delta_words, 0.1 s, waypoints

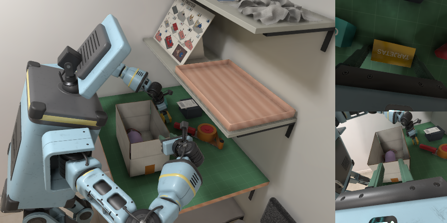R 51 737 863, -37 38 85, 92 0 40, 36. L 59 1020 1398, 34 93 11, 32 0 -95, 101. Base. Camera 1861, 4 58 82, 100 -7 0

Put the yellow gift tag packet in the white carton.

L right 0 close 6 B500500500
